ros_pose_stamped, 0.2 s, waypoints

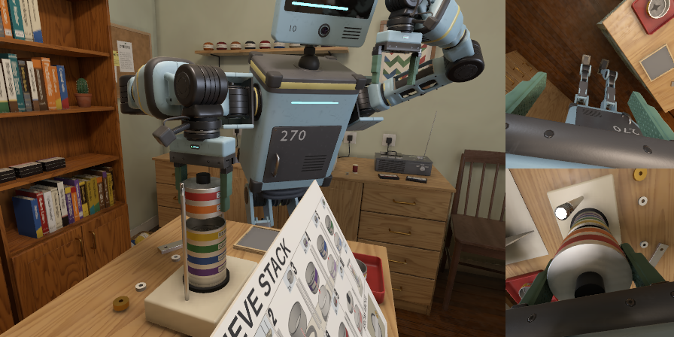R 520 -421 219, -1 0 -100, -63 -77 1, 80. L 340 136 455, 0 0 -100, 0 -100 0, 110. Base. Camera 1064 -498 421, -92 29 -25, 30 95 2
right_pose: {position: {x: 0.5199, y: -0.4212, z: 0.2188}, orientation: {x: 0.941, y: -0.337, z: -0.003, w: 0.002}}
right_gripper: {position: 0.0796}
left_pose: {position: {x: 0.3402, y: 0.1361, z: 0.4554}, orientation: {x: 1.000, y: 0.000, z: -0.001, w: 0.000}}
left_gripper: {position: 0.1100}
base: {forward: 0.0000, left: 0.0000, turn_left: 0.000}

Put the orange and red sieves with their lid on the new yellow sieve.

right_pose: {position: {x: 0.5198, y: -0.4207, z: 0.2183}, orientation: {x: 0.941, y: -0.337, z: -0.001, w: 0.001}}
right_gripper: {position: 0.0681}
left_pose: {position: {x: 0.3393, y: 0.1359, z: 0.4557}, orientation: {x: 1.000, y: 0.000, z: 0.000, w: 0.000}}
base: {forward: -0.0001, left: 0.0000, turn_left: 0.000}
